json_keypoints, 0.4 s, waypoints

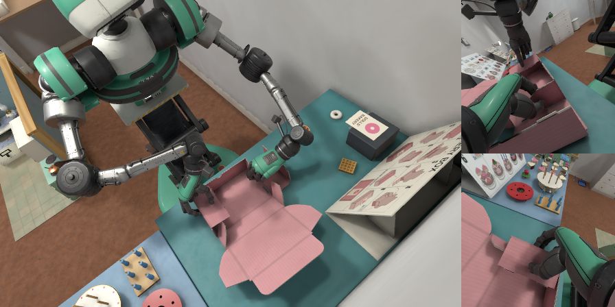R 493 -103 818, 32 13 -94, -8 -98 -16, 37, tips 16 21 124, 24 73 125, 6 74 125, -10 42 59, -22 41 54. L 495 101 773, -21 -30 -93, 11 94 -33, 0, tips 19 -41 122, 26 -53 126, 9 -53 126, -10 -43 56, -22 -42 51. Camera 921 -145 1633, -53 23 -82, 60 78 -17
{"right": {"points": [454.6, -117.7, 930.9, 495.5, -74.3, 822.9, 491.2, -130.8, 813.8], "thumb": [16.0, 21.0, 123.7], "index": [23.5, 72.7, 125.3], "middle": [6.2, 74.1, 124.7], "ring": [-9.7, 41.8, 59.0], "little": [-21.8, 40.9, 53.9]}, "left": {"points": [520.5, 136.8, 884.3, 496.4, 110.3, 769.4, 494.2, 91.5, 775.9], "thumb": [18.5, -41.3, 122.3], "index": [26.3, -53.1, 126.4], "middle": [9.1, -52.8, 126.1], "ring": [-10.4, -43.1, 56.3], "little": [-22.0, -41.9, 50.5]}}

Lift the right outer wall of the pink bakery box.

{"right": {"points": [478.8, -120.7, 926.5, 515.2, -85.1, 816.2, 516.0, -122.9, 810.9], "thumb": [17.2, 47.0, 117.2], "index": [22.6, 58.6, 122.5], "middle": [6.2, 64.5, 121.8], "ring": [-10.1, 42.1, 57.9], "little": [-21.7, 40.9, 52.7]}, "left": {"points": [515.4, 141.3, 879.3, 493.4, 110.3, 765.0, 493.1, 91.6, 771.9], "thumb": [18.5, -63.7, 112.1], "index": [19.7, -35.8, 119.2], "middle": [5.0, -38.2, 117.4], "ring": [-10.5, -43.3, 56.1], "little": [-21.5, -41.9, 50.6]}}
